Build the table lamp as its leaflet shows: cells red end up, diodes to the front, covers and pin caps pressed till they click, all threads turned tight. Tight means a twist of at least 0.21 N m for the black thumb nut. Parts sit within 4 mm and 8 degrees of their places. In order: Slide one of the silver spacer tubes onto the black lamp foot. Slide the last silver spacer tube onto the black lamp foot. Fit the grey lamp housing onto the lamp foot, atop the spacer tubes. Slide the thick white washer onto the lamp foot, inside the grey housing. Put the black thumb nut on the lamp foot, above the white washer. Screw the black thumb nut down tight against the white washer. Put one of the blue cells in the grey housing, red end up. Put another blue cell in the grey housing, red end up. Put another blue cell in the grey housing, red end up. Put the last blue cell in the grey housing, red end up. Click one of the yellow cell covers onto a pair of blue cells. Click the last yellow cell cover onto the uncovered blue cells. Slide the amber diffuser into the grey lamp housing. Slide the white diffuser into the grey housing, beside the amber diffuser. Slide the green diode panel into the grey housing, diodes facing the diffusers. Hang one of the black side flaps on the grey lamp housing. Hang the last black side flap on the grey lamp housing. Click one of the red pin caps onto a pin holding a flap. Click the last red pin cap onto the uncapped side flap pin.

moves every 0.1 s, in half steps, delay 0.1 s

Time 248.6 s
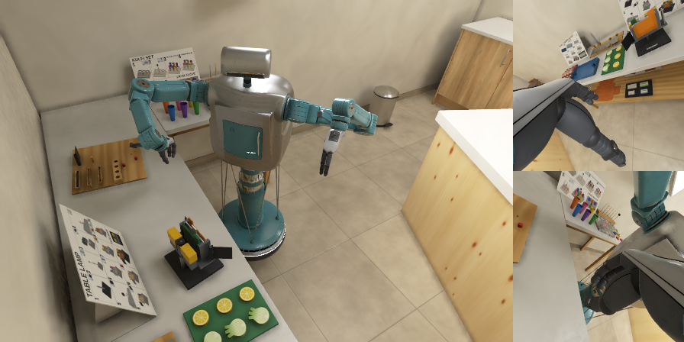C541 R413727530503600507525492597026t515527625i524568626m506568626e386669566 L575706502500600500534500594096t515512623i521394624m504394625e627701563

hold
hold
hold
hold
hold
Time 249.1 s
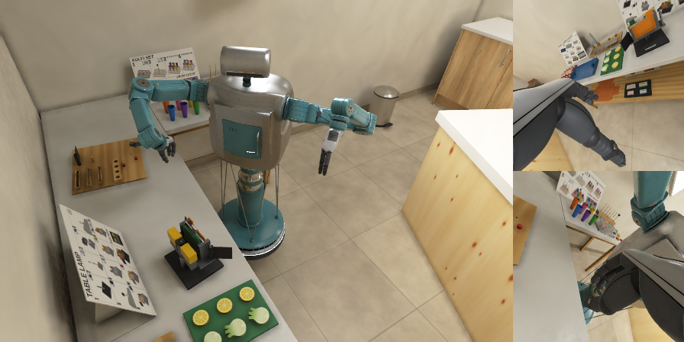C541 R413727530503600508525492596026t515527625i524568626m506568626e386669566 L575707502500600500534500594096t515512623i521394624m504394625e627701563

hold
R491502500500508500500
R478504501500516500500
R459508503500530500500
R446510504499544502500
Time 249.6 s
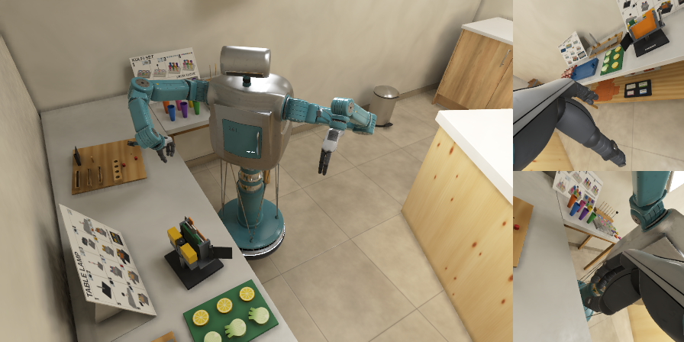C541 R409728531504600507536492593026t515527625i524568626m506568626e383670568 L575707502500600500534500594096t515512623i521394624m504394625e627701563

R434512505498554499500e464512541
R427514507498558499500e464512545
R418516507500564500500e464518552
R413516509500570500500e465520554
R411518513500574500500e464524561
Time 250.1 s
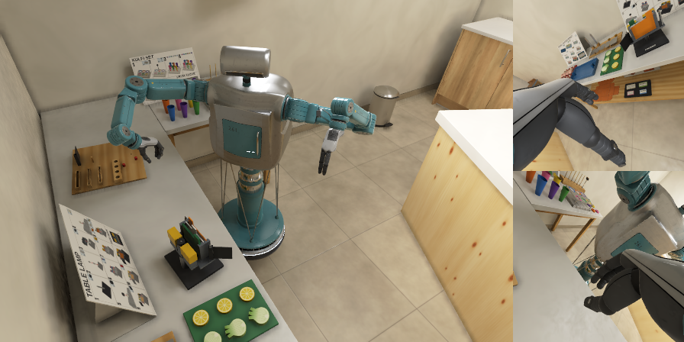C541 R391731532507600504576492564026t515527625i524568626m506568626e373675581 L575707502500600500534500594096t515512623i521394624m504394625e627701563

R413518513499574502500e468532562
R414518516499572502500e470528561
R413516518500572500500e477526562
R414516521500574500500e478530563
R416518521500574500500e482526564
